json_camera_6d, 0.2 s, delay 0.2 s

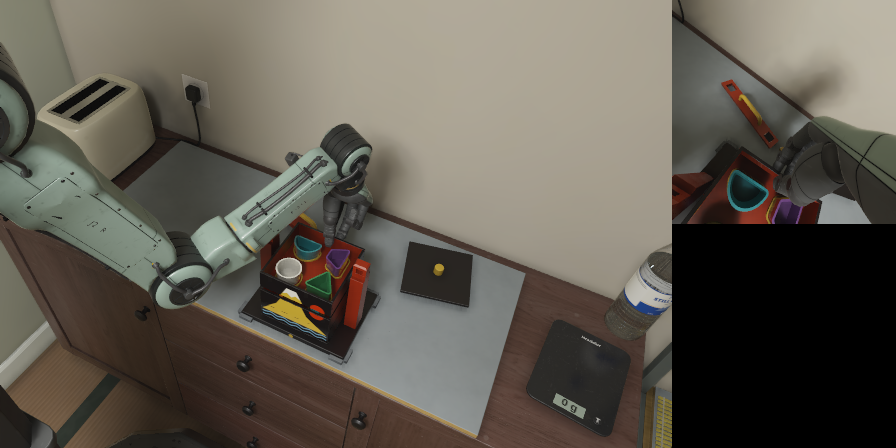R -8 27 1122, -24 87 43, 39 -32 86, 1, tips 19 47 148, 31 66 149, 7 67 149, -14 51 67. Base. Camera 1798, 7 -69 -72
{"arm": {"position": [-0.008, 0.027, 1.122], "rotation": [-0.890, -0.376, 0.257, 0.387, -0.325, 0.863], "gripper": 0.001, "thumb": [0.019, 0.047, 0.148], "index": [0.031, 0.066, 0.149], "middle": [0.007, 0.067, 0.149], "ring": [-0.014, 0.051, 0.067]}, "base": [0.000, 0.000, 0.000]}

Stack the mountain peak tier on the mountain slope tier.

{"arm": {"position": [-0.010, 0.031, 1.127], "rotation": [-0.890, -0.376, 0.257, 0.386, -0.324, 0.864], "gripper": 0.000, "thumb": [0.022, 0.071, 0.137], "index": [0.028, 0.054, 0.145], "middle": [0.007, 0.055, 0.143], "ring": [-0.014, 0.051, 0.067]}, "base": [0.000, 0.000, 0.000]}
